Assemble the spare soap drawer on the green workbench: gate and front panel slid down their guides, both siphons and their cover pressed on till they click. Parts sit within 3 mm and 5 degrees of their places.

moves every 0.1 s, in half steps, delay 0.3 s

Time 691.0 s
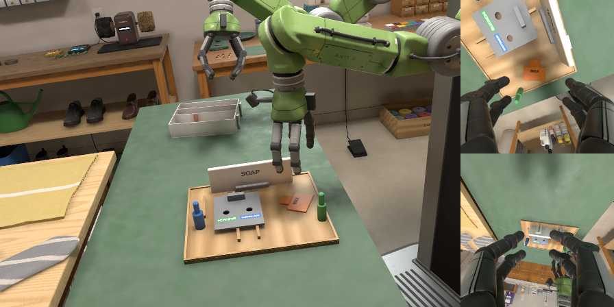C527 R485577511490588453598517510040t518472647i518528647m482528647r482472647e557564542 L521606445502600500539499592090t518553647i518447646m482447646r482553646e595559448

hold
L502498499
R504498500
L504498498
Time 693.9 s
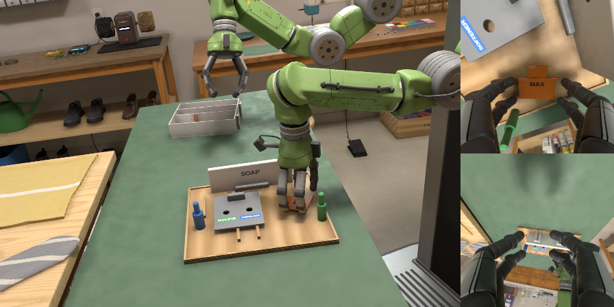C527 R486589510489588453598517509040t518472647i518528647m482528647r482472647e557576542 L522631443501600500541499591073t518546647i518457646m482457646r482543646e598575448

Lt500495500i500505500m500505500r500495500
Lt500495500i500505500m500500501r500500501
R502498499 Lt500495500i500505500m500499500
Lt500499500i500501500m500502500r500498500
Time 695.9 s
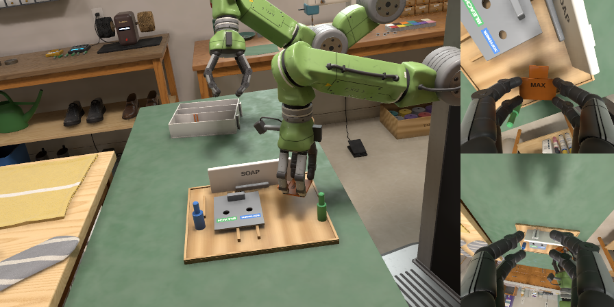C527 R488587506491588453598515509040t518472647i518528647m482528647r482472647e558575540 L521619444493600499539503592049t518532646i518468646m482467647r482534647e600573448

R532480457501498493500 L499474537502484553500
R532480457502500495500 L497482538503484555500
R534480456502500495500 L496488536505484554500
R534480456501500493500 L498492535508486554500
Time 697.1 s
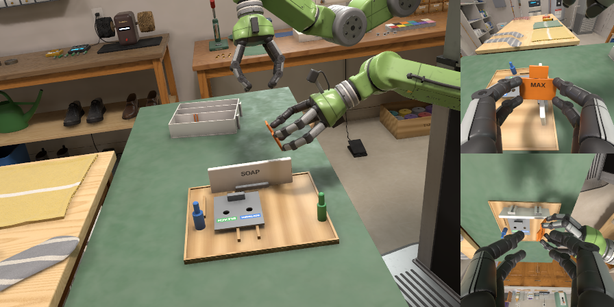C527 R508576480502591458600502510040t518472647i518528647m482528647r482472647e566562532 L516602465408538491495511599048t518532646i518468646m482467647r482534647e644587443

R506512490 L497500529507500535500
L499500516504500521500
hold
hold
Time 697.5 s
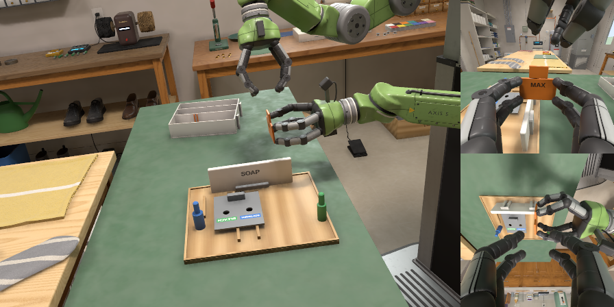C527 R511578475504591458600500510040t518472647i518528647m482528647r482472647e568560530 L515601472401505491491501600048t518532646i518468646m482468647r482534647e644589439

hold
hold
R501514493499500503500t500504500i500497500m500497500r500503500
R501530488t500506500i500495500m500495500r500505500
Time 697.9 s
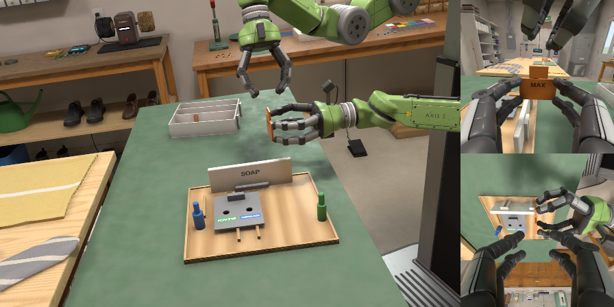C527 R511578475504590458600500510040t518472647i518528647m482528647r482472647e568561530 L514601473400499491491499600048t518532646i518468646m482468647r482534647e642591440

R502538486500500504500t500506500i500495500m500495500r500505500
R503534485t500506500i500495500m500495500r500505500
R503530485t500506500i500495500m500495500r500505500
R503526487t500506500i500495500m500495500r500505500
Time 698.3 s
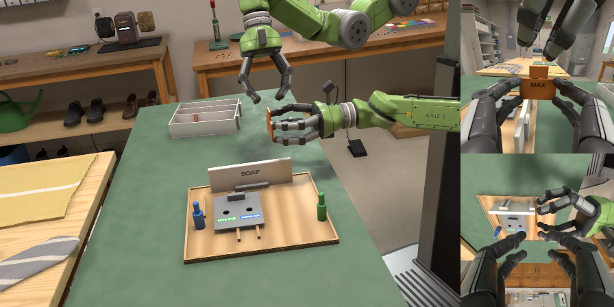C527 R511582473503590457600501510033t518476647i518525647m482525647r482475647e568564530 L514601473400499491491499600048t518532646i518468646m482467647r482534647e642591440

R501516493t500506500i500495500m500495500r500505500
R502506499t500506500i500495500m500495500r500505500
Rt500506500i500495500m500495500r500505500
Rt500506500i500495500m500495500r500505500
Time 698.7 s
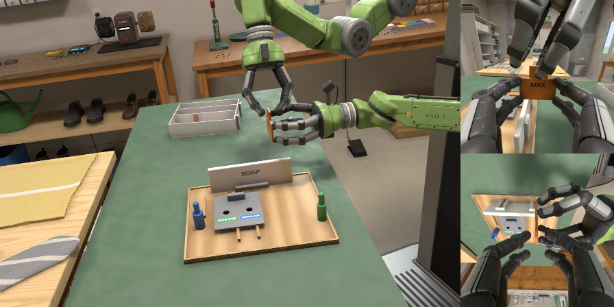C527 R511589470502591458599502510020t518484647i518520647m482520647r482480647e569568529 L514601473400499491491499600049t518532646i518468646m482467647r482535647e642591440

Rt500506500i500495500m500495500r500505500
Rt500506500i500495500m500495500r500505500
Rt500501500i500494500m500494500r500505500
Rt500500499i500494500m500494500r500506500
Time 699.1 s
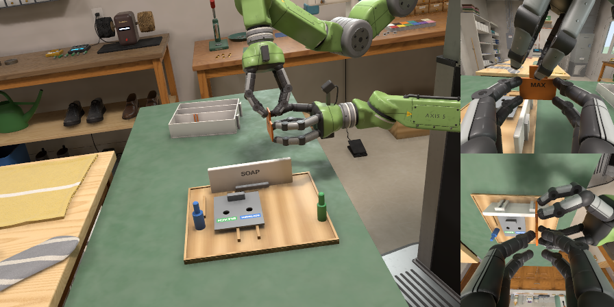C527 R511589470502590457599503510007t518491647i518514647m482514647r482486647e569569529 L514601473400499491491499600049t518532646i518468646m482467647r482535647e642591440

Ri500497500m500494500r500506500
Rt500510496i500489495m500490495r500510495
Rt500526485i500468479m500469479r500530479
Rt500538472i500454459m500455459r500545459
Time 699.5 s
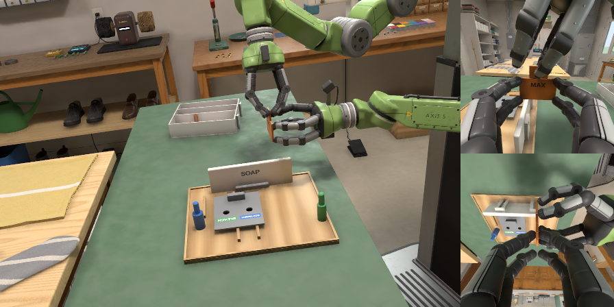C527 R511589470502590457599503510002t518491647i518509647m482508647r482492647e569569529 L514601473400499491491499600049t518532646i518468646m482467647r482535647e642591440

Rt500540468i500450452m500453453r500547454
hold
Rm500454455r500546456 Lt500495499
Lt500505503i500500502m500500502r500498502
L503500501t500526504i500476504m500477504r500521504
L505500502t500540500i500461501m500460500r500537500
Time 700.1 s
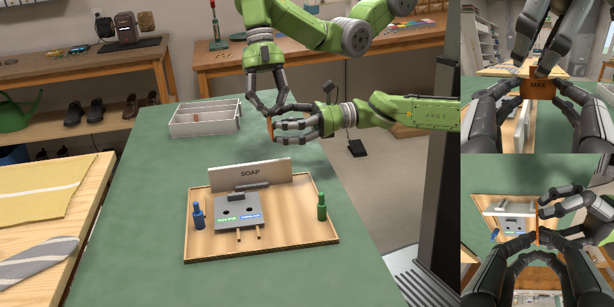C527 R511589470502590457599503510000t518495646i518507646m482504645r482495644e569569529 L514601473400499491491499600049t518532646i518468646m482467647r482535647e642591440

L512498501t500535497i500461497m500462497r500536497
L527498500504500498500t500519496i500477496r500522496
L538498492510498497500
L535496459535492493500i500498499
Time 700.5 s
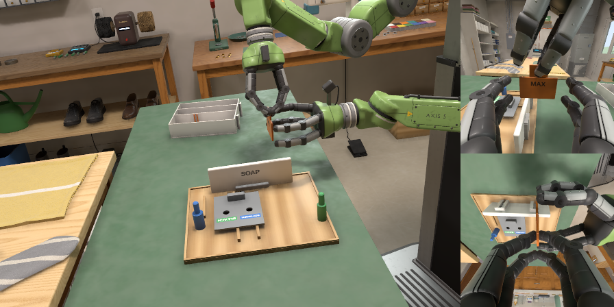C527 R511589470502590457599503510000t518495646i518507646m482504645r482495644e569569529 L515601473400499491491499600106t518563649i518441650m482440650r482560650e642591439

R500498504502506499500 L524492425561484487500
R485502528508528489500 L513490403575478484500
R469506554515552477500 L505490396579472484500t500499500e538492530
R453516580523572470500 L497484389584464488500t503486506e522498543
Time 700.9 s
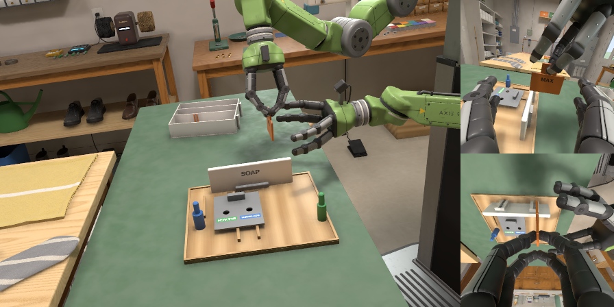C527 R511589470502591458600502509000t518495646i518507646m482504645r482495644e569569529 L521601467401505487487482597126t518575647i518426647m482426646r482574647e647589436

R452514585523580470500e480468510 L493486394583460491500t503491504e501504551
R450512586525586474500e480454510 L494488397580456493500t501498501e494504528
R451512588527588477500e480450510 L496490396579454496500e466510547
R451510588528588481500 L496492396577452496500t500501500
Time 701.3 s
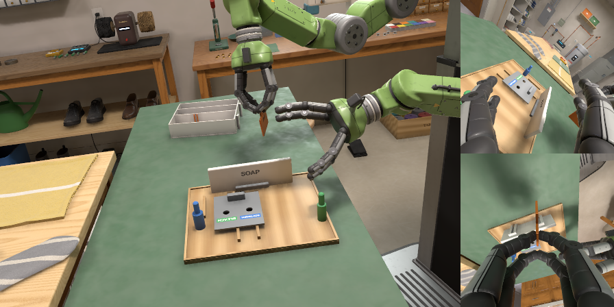C527 R504591482502595468594487468000t518494646i518507646m482504645r482495644e566566530 L522599445406526477465435567126t518574646i518426646m482426646r482574647e656586441

R452510585528588484500 L497492398575450497500
R451510584528590488500 L496490401576446499500
R449512585528590493500 L496490401574444500500
R449512585528590497500 L497490403572442501500
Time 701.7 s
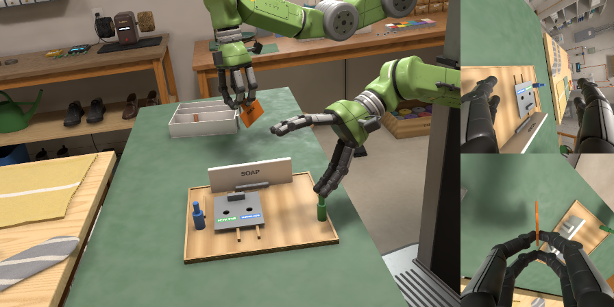C527 R493594501503599484553485417000t518494646i518507646m482504645r482495644e561558532 L522598423416544468451413508126t519574647i518426646m482426646r482574647e650588451

R452510585528590501500 L498490404572440504500
R452510585528590506500 L498490404570438505500
R452510585529590508500 L498492404569436503500
R451510584529588512500 L497492407564432503500
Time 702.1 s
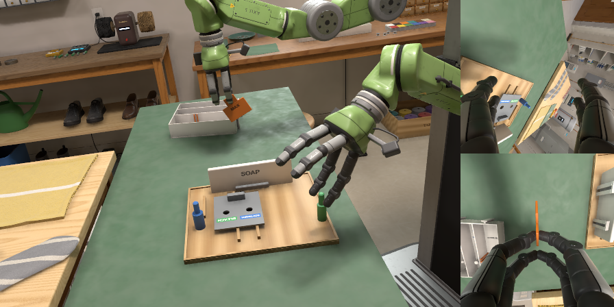C527 R482597519505600501489501401000t518494646i518507646m482504645r482495644e553556533 L521597403429562466462426444126t518574647i518426646m482426646r482574647e633590452

R451510584529588517500 L495490408559428501500
R452512585529588521500 L496490410555426501500
R452512585528586524500 L498490413550426501500
R453512583528584528500 L499492428540438500500
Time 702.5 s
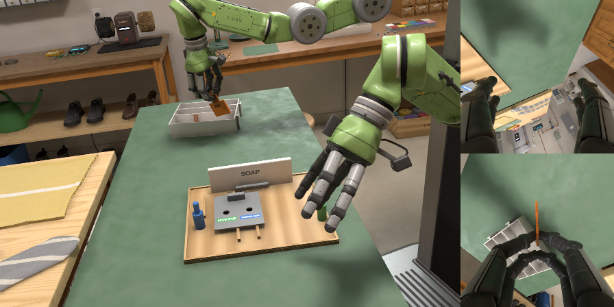C527 R471599537505598518431517430000t518494646i518507646m482504645r482495644e543558535 L520596383442576470502464407126t518574647i518426646m482426646r482574647e614588441

R455514579527578531500 L500494448529454499500
R465518563523562527500 L501496472515474499500
R477518543516542519500
R490510521508520512500 L504498500
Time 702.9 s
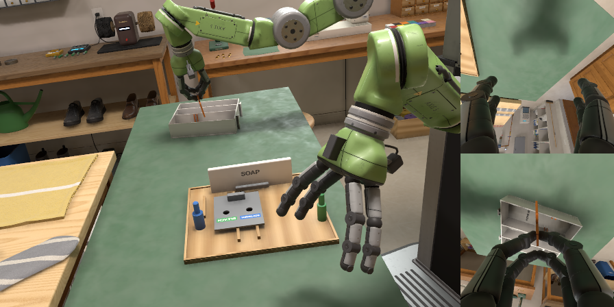C527 R460602556506594534401511488000t518494646i518507646m482504645r482495644e533560538 L520595366456585473548496412126t518574647i518426646m482426646r482574647e600581427

hold
hold
hold
R502498499
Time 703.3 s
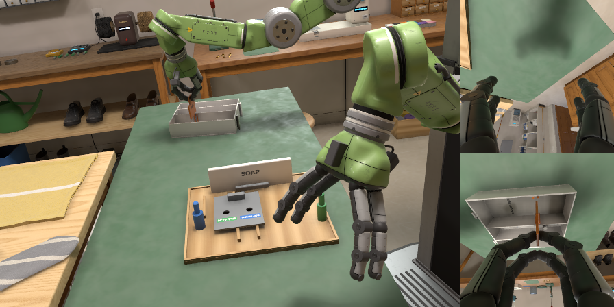C527 R456606564506591542401500515000t518494646i518507646m482504645r482495644e529559540 L520595364458587473554500416126t518574647i518426646m482426646r482574647e597579424

hold
L501500502
hold
hold
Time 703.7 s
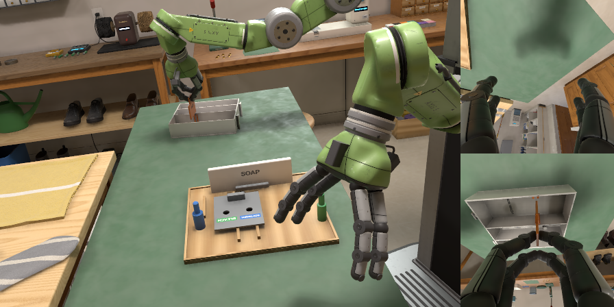C527 R456606563506591542401500515000t518494646i518507646m482504645r482495644e529560540 L520595364458587473554500416126t518574647i518426646m482426646r482574647e597579424

L503498501
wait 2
R502500499500498500500
R501504497501492502500
R503508496503490501500
R503510496
R504510498500498500500
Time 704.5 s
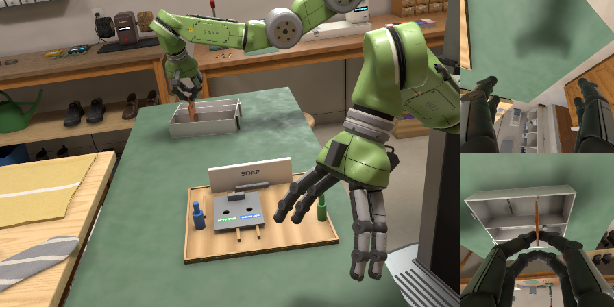C527 R456606563506591542401500514000t518494646i518507646m482504645r482495644e529560540 L520595364458587473554500416126t518574647i518426646m482426646r482574647e597579424

R503510501
R503512501
R503510501
R503510501
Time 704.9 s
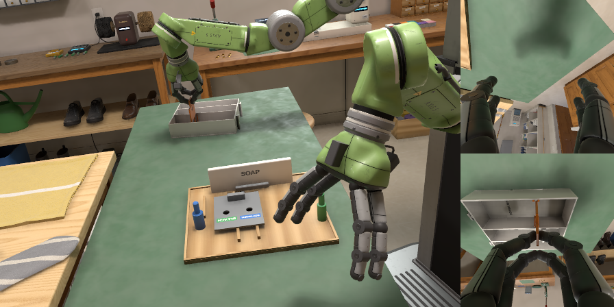C527 R456608563503590543400499510000t518494646i518507646m482504645r482495644e530562540 L520595364458587473554500416126t518574647i518426646m482426646r482574647e597579424

R503510501
R503508501
R503508501
R503510501
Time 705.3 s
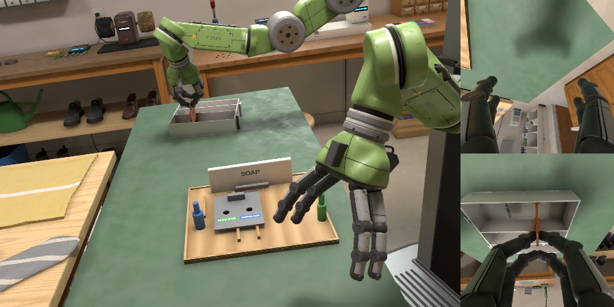C527 R456611563503590543400499510000t518494646i518507646m482504645r482495644e531562540 L520595364458587473554500416126t518574647i518426646m482426646r482574647e597579424

R503510501
R503510501
R503510501
R503510501
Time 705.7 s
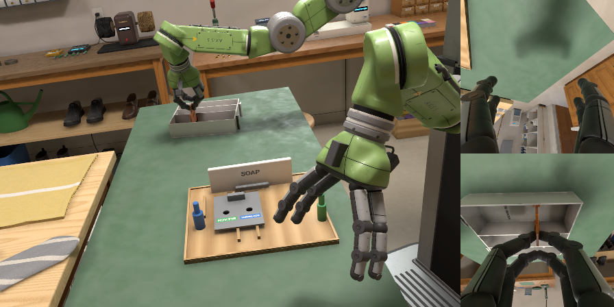C527 R456613563503590543400499510000t518494646i518507646m482504645r482495644e531563540 L520595364458587473554500416126t518574647i518426646m482426646r482574647e597579424

R502510499
R503510501
R503510501
R503510501
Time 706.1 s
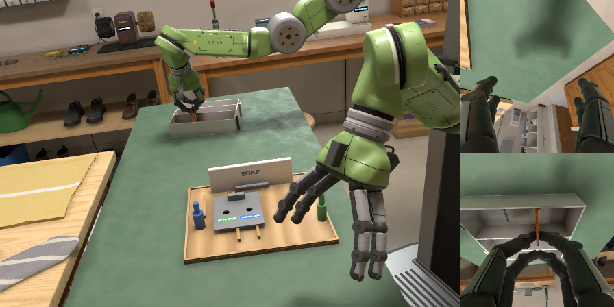C527 R456616563503590543400499510000t518494646i518507646m482504645r482495644e531563540 L520595364458587473554500416126t518574647i518426646m482426646r482574647e597579424

R503510501
R503510501
R503510501
R504514500
